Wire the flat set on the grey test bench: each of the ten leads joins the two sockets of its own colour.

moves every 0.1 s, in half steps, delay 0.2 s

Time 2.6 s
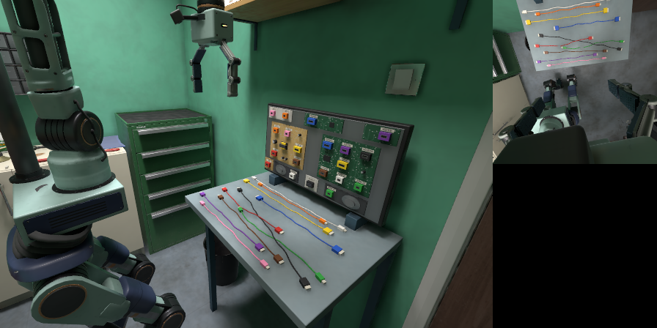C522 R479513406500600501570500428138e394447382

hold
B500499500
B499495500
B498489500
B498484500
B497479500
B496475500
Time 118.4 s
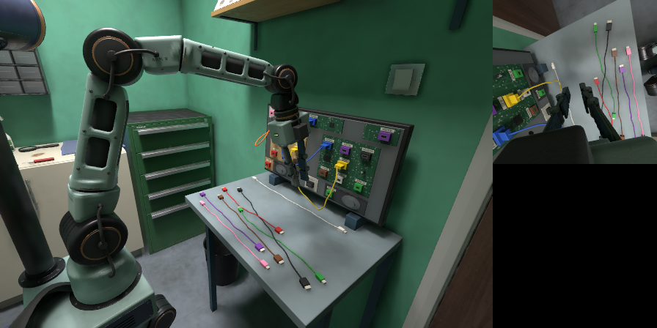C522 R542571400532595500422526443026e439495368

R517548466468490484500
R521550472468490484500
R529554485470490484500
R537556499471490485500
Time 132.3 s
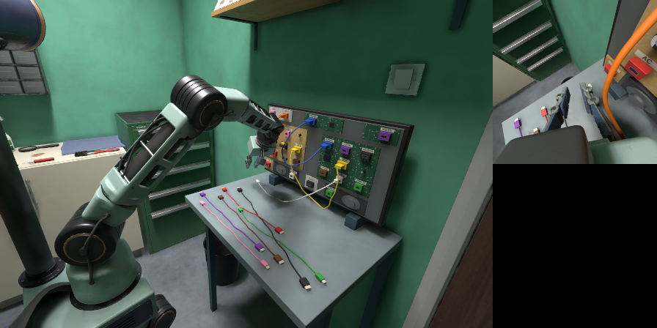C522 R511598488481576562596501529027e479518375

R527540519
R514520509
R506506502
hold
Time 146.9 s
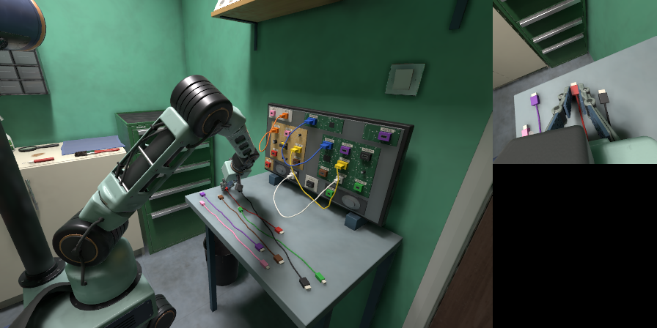C522 R481612473472577558590500543017e477513361

R529480519500536500500
R529482519500536500500
R529484519500536500500
R528486517498536499500
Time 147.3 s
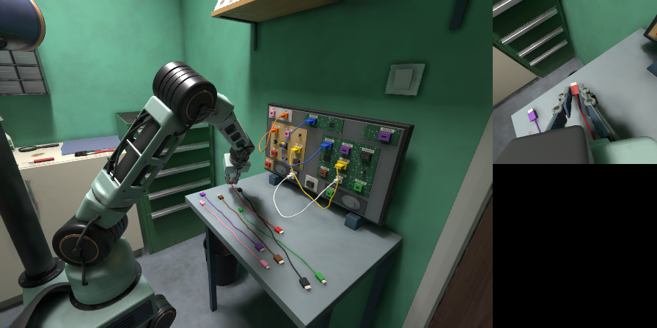C522 R487608477487576563598501520017e470508363

R526486516498536499500
R527488514500536500500
R529488515500536500500
R529490515500534500500
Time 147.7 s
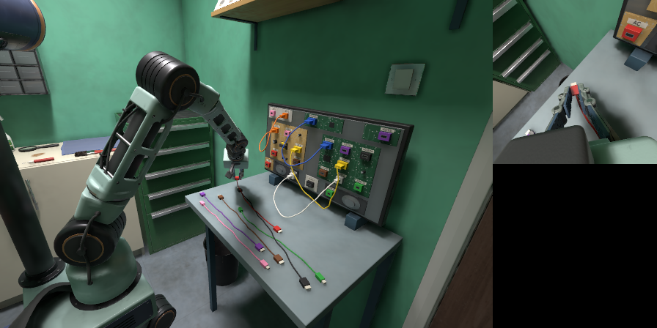C522 R493604481504577564600501492017e460503369

R528488517499536497500
R528488517499536497500
R526488516500536500500
R530490516500536500500
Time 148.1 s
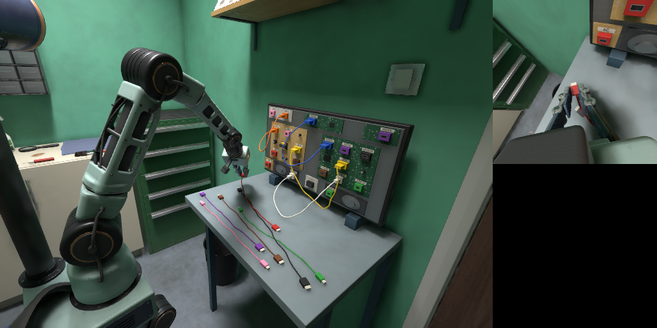C522 R499602484521577561594501466017e449501377

R532490516498536499500
R532490518499536497500
R533488519501538498500
R535488520501538498500
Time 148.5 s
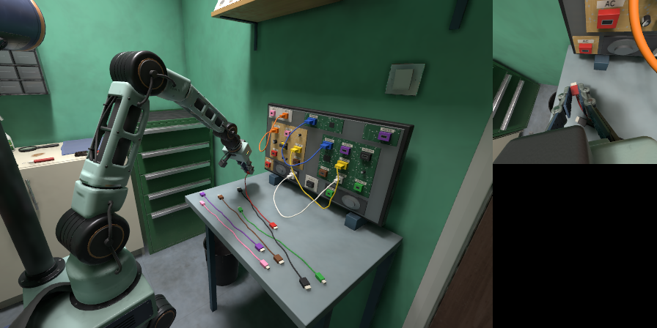C522 R506599488536577553582501443017e438502389

R535488520501534498500
R535488520501530498500
R532488518501522498500
R524490515500514500500
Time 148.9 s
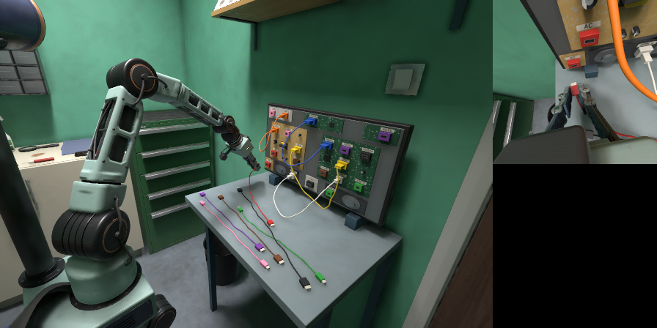C522 R514596492549576543565501424017e429507401

R514494509500506500500
hold
hold
hold
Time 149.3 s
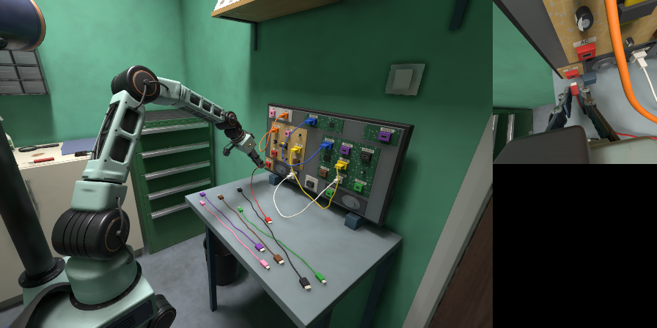C522 R517595495551576539560501420017e429509405

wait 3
R506500502500502500500
R513498505
R514498508501502498500
R512498509
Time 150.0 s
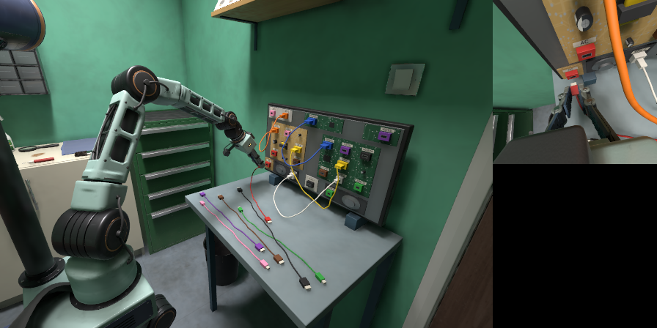C522 R518595495552576539559501419017e429510405

R511500511
R514500509
R509500505
hold
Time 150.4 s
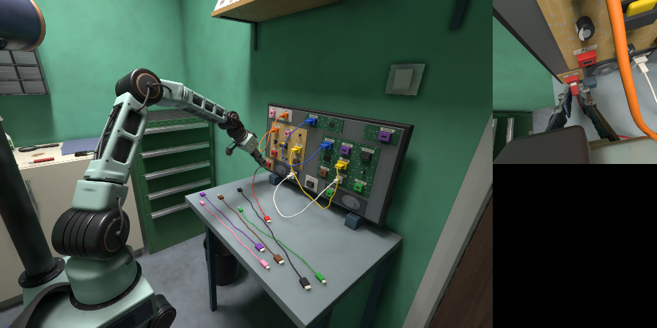C522 R521594497552576539559501419017e431512407

hold
R511502506
R517500511
R522500515
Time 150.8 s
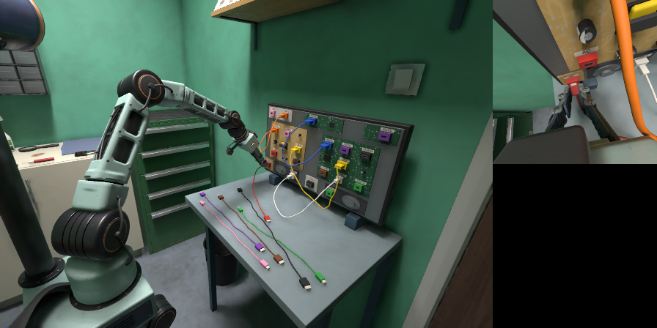C522 R521594497552576538559501419017e431512407

R524502515
R522502515
hold
R511500506
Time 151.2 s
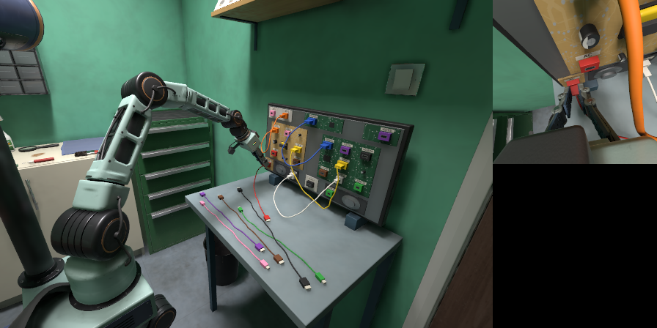C522 R522594498551577538559501419017e433513408

R506500502
R501500498
R498500495
hold
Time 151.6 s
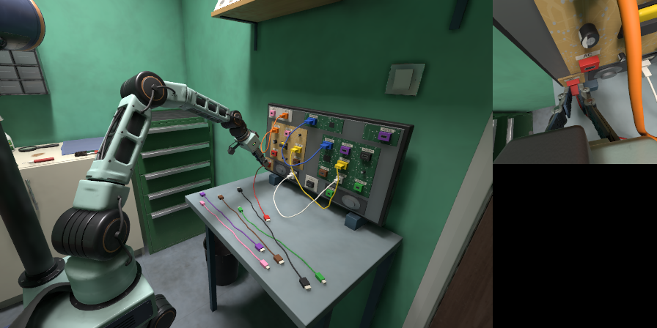C522 R522594498552576539559501419017e432512408

hold
R499500497500500500512
R501500498
R502500501
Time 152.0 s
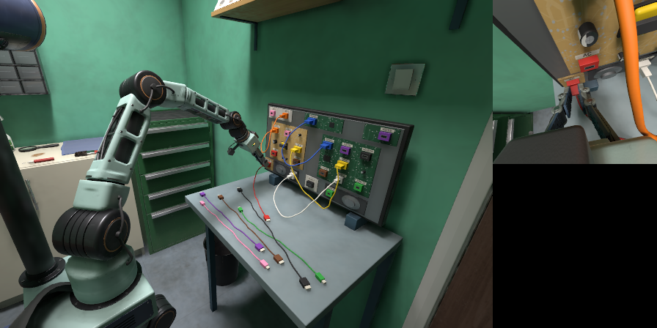C522 R522595498553575539559501419019e432512408

hold
hold
hold
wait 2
R480482484
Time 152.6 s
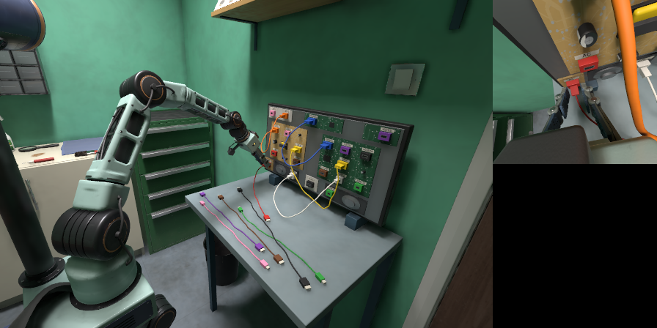C522 R522595498553575539559501419029e432512408

R463464467500502500500
R459454455501514503500
R468460449501526509504
R472466449502534511500
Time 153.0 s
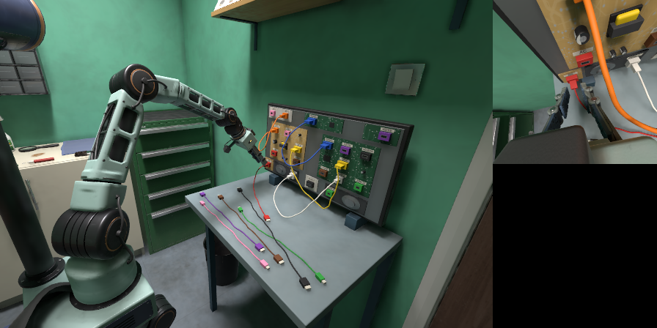C522 R516588492554576538556502417029e426507402

R477470448503536510500
R478478451501538509500
R482482451500538511500
R483486453502538511500
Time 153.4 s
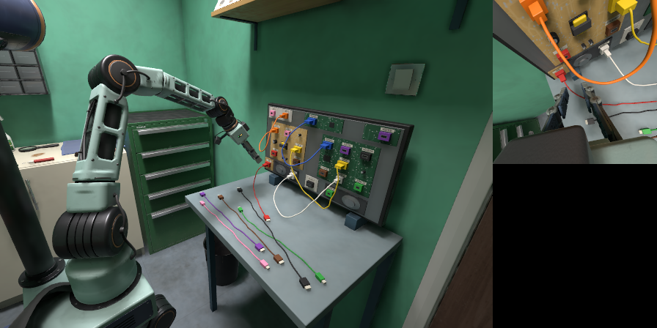C522 R510582481556579525532508406033e418504398

R485488454502536511500
R487492455502536511500
R490496453503538510500
R489498455503536510500
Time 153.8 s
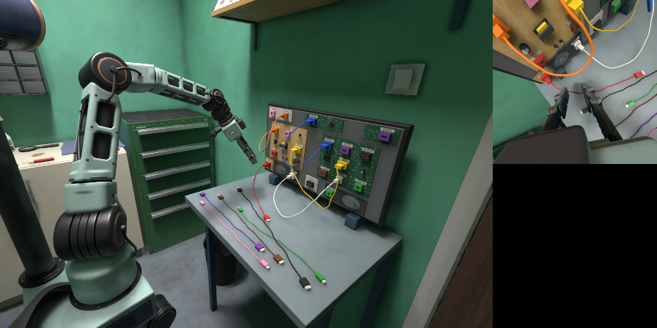C522 R507579470553584512504512401033e415503396

R489502455502536511500
R491504456502536511500
R494506455502536511500
R495506456503536510500
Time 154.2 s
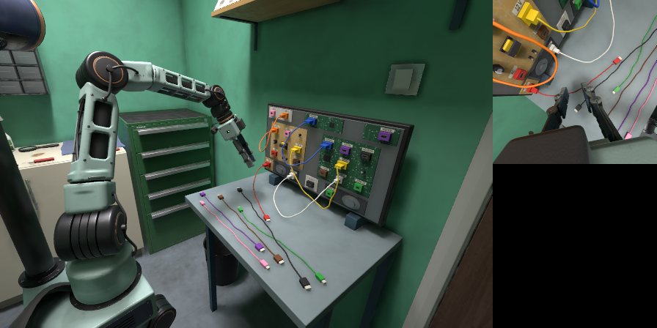C522 R505580461548588500476513404033e414503396

R497508456503538510500
R498512459502536511500
R501514458502536511500e505508515
R504516456503536510500
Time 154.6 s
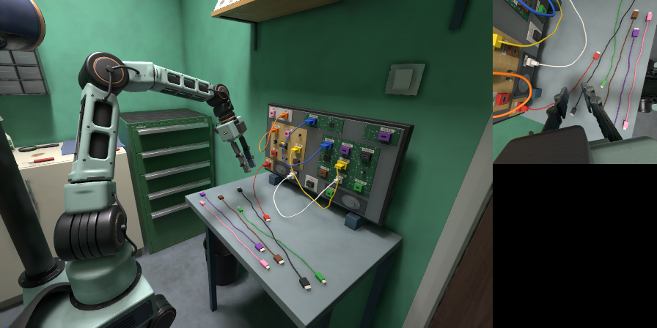C522 R504582451540591490450513414033e415504397

R504520456503536510500
R506522455503536510500
R507522458503536510500
R511526459502536511500
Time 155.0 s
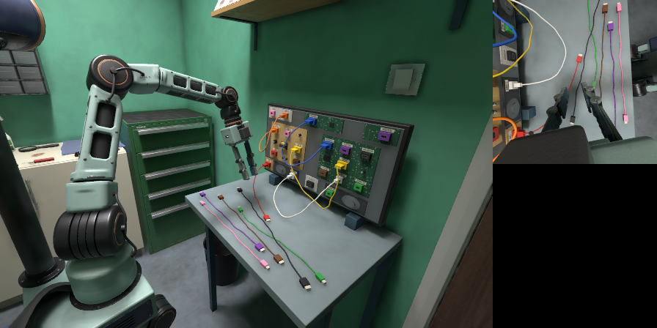C522 R505586441529594483428510432033e417505400

R516528459502536511500
R519530460503536510500
R523534462503536510500
R528538466503536510500
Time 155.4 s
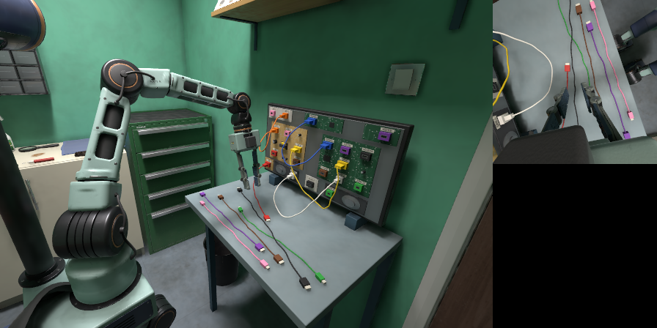C522 R508592433516596479411505454033e422508404

R533538470503536510500
R540540474503534508500
R543540482503530508500
R537536488502522505500
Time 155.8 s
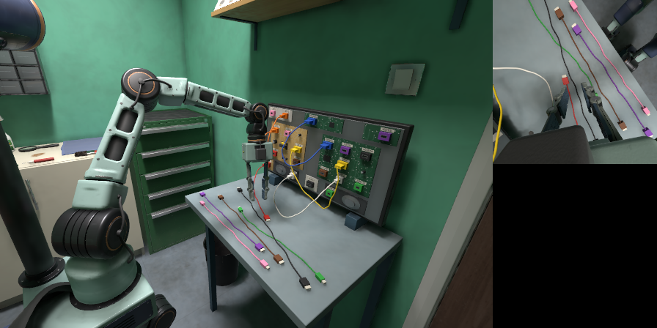C522 R515600426503598479402499480033e433514409

R529530492501512503500
R516516497
hold
hold
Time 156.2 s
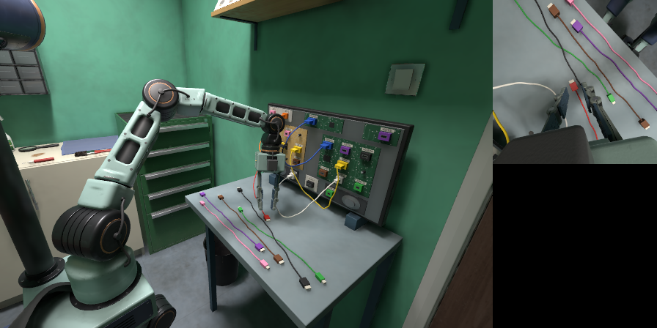C522 R522607424498598480401496491033e441519412

hold
hold
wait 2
R497506501494494498497
R497514503487486495500
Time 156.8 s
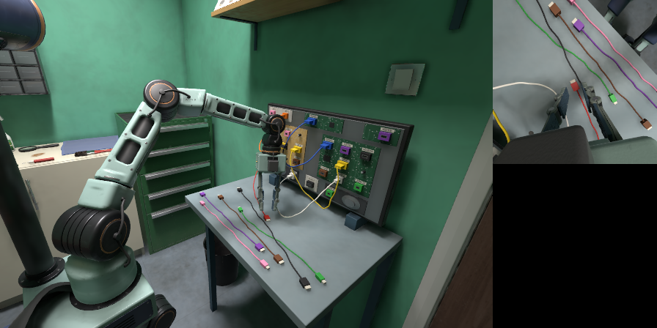C522 R522606424498598480401496491033e441519412

R496520505481482493500
R497520503479482492500
R497518501483484494500
R497518501485486494500
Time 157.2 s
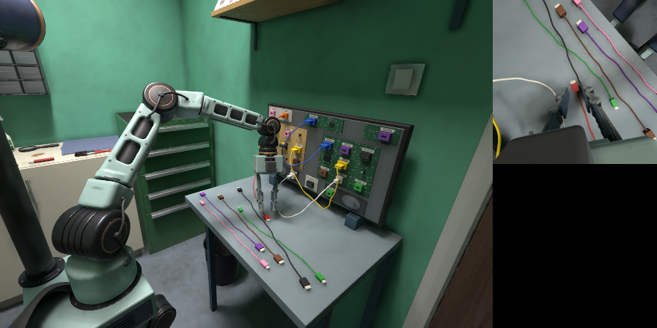C522 R521610425504595470402498481030e437522417

R499522502
R499522502496498499500
R501514498
R500504500
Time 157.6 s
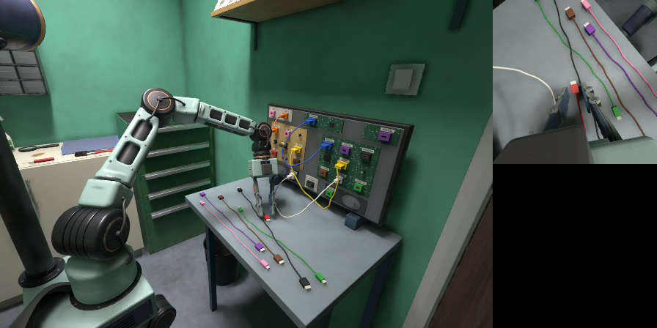C522 R520614425510592462404499473030e435526420

hold
R500504500500500500470
hold
hold
hold
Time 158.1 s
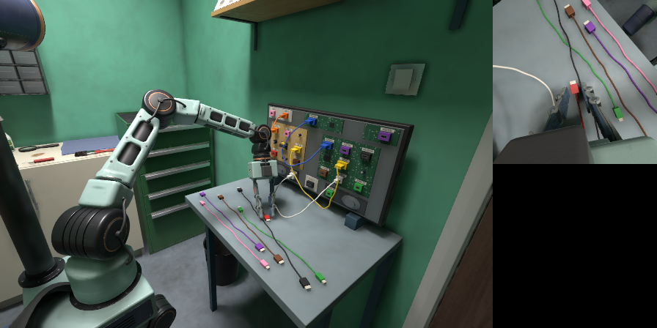C522 R520615425510592461404499473028e435526421

hold
hold
hold
hold
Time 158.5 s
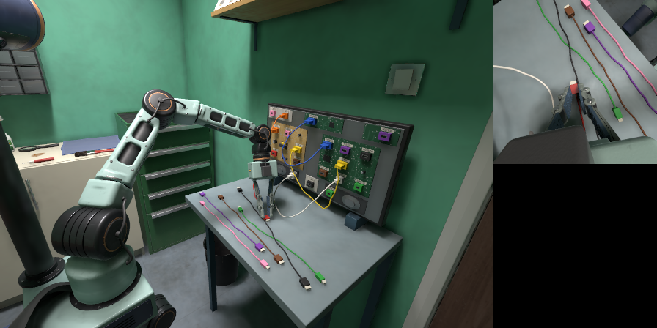C522 R520615425510592461404499473017e435526421

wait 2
R492486505501494498500
R483468511501486498500
R475456516501476498500e458470482
R473458520500468500500
R472462524500464500500
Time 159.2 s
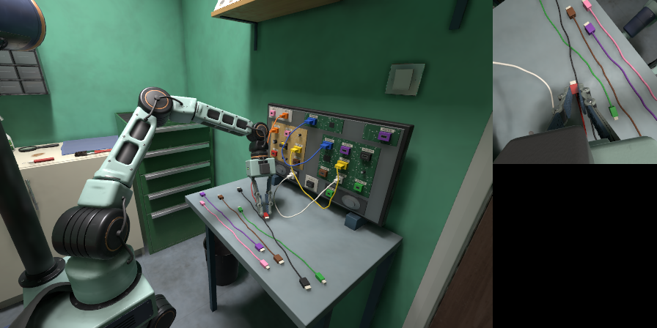C522 R517609427515592463407501463017e429521418

R477464526498464499500
R479466526498464499500
R483468528500464500500
R483470528500466500500
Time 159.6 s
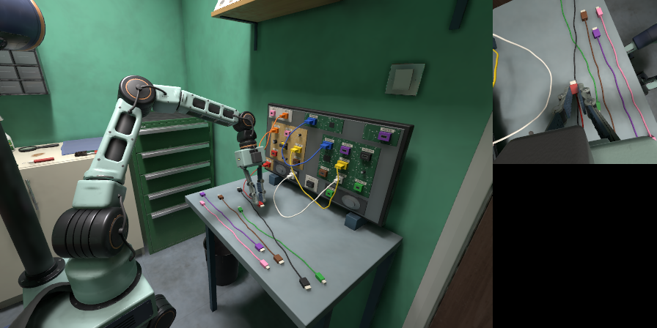C522 R512602432524591467418501442017e421514412

R487472529500466500500
R489474530501464498500
R491474529501464498500
R491476529500466500500
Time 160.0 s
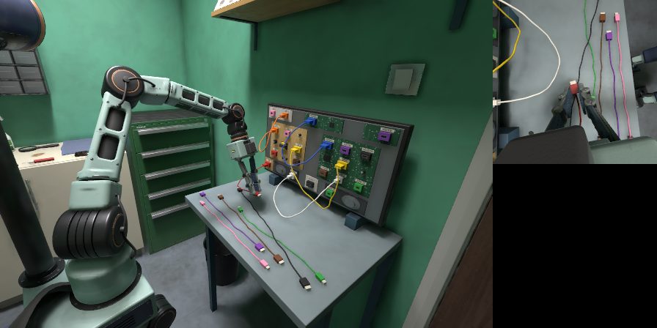C522 R509595439533591476440501420017e417509405

R493476529500466500500
R495478530500464500500
R497478531500464500500
R499478532500464500500
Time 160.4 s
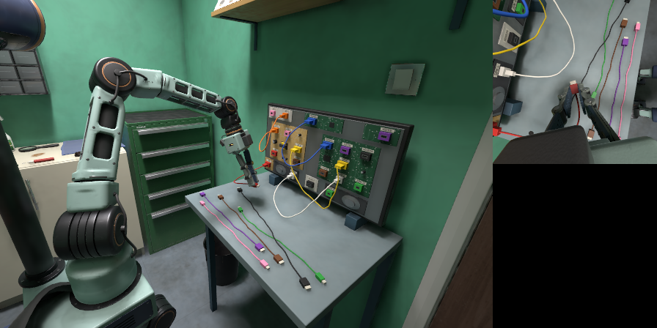C522 R507590444538591485460501408017e416505399

R498478533500464500500
R499478532501464498500
R499480532501466498500
R499480532500464500500
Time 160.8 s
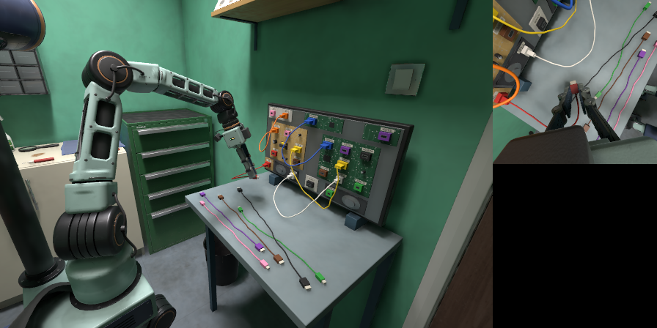C522 R507585451541591495486501401017e417502394

R502480535500464500500
R502480535500464500500
R503480537500466500500
R505480538500464500500
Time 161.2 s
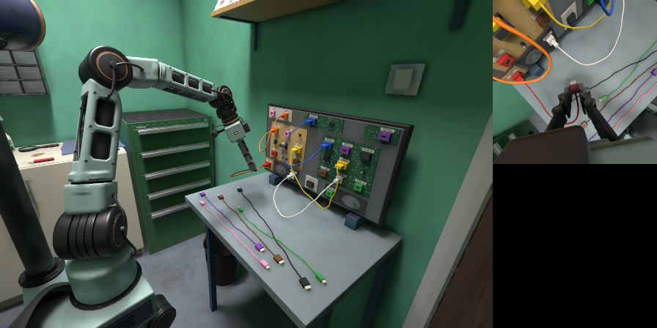C522 R507581459542591506514501401017e420500390

R504480540499464502500
R506480541501464503500
R510480547502466501500
R519484552500470500500
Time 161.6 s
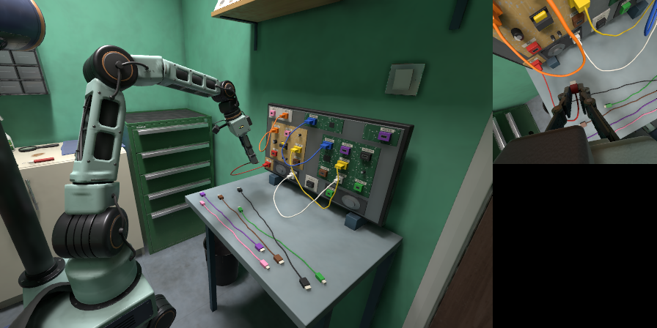C522 R508576467538591517540500408017e424500391

R529490558500474500500
R547506556
R560518550
R553522541
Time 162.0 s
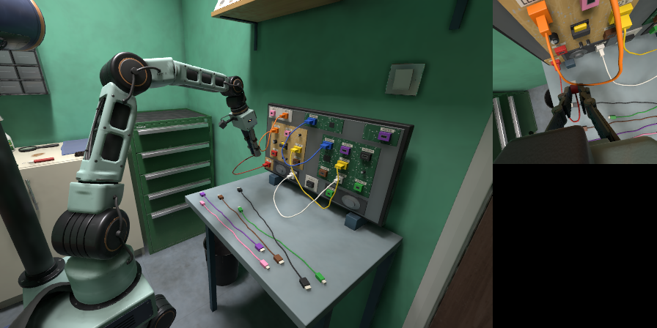C522 R513573479533591524558500419017e432506399

R539516527503498499500
R518506513
hold
hold
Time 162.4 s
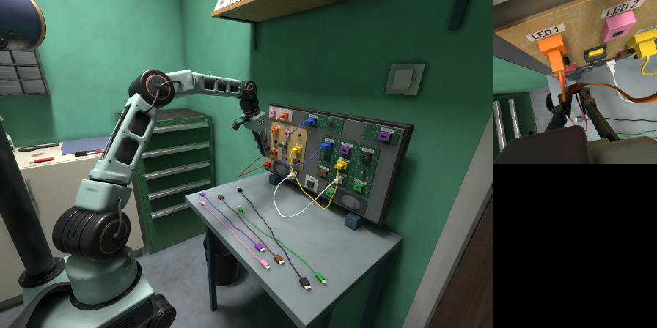C522 R523577486533591525559500419017e439513406

hold
R500500500
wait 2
R507500505498500499500
R512500509
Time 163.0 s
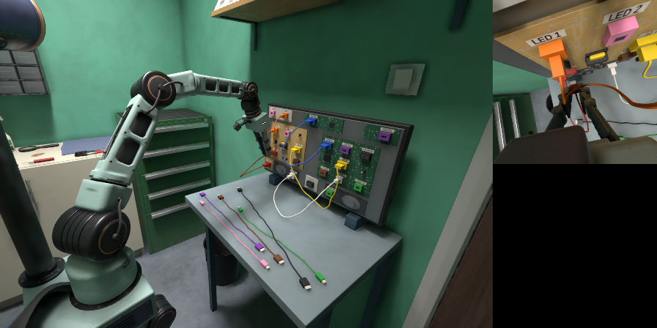C522 R523577487533591525559501419017e439512406

R515502512498500499500
R514500509
R514500509
R514500509500500500500
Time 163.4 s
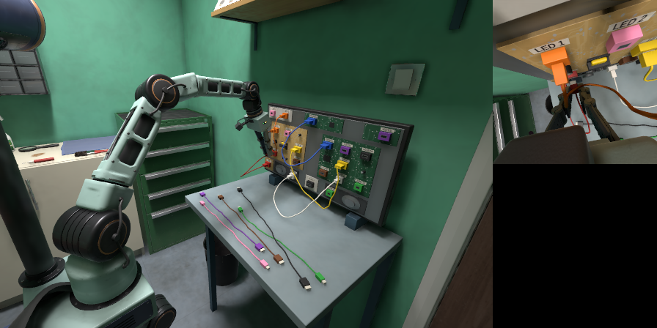C522 R526577489534591524559499419017e442516409

hold
hold
R512500509
R517500513
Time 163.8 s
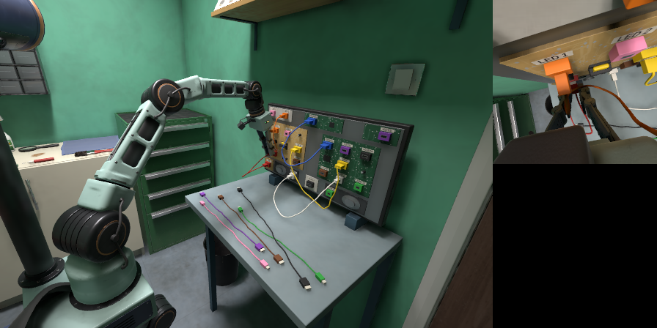C522 R527577489533591523559499419017e443517410

R522502515
R524502515
hold
hold
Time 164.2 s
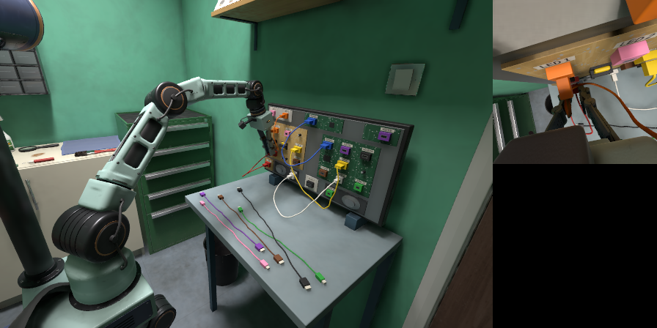C522 R528577491532592523559499419017e446520412

R512502507
R507502503
R503500499e482490497
R499500497
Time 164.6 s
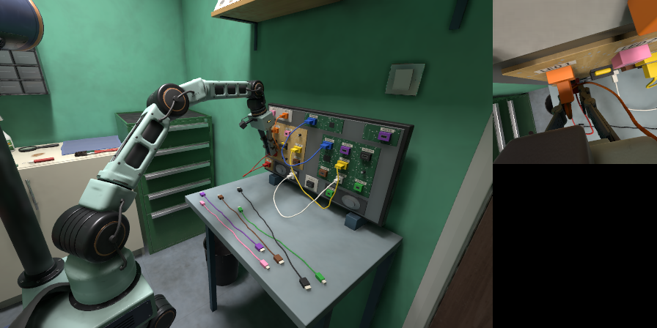C522 R528577491533592523559499419017e445519411

R499500497
hold
hold
R501500498498500499512
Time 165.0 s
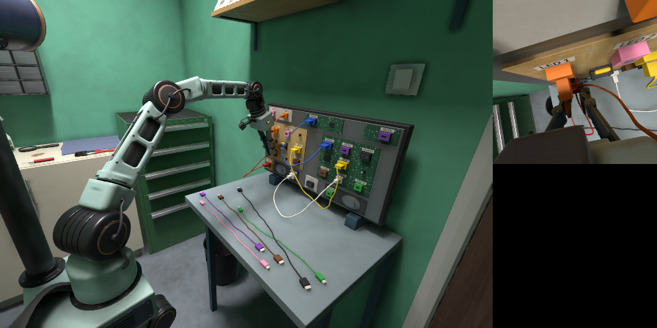C522 R528577491534591524559499419017e443518411

R502500501
hold
hold
hold
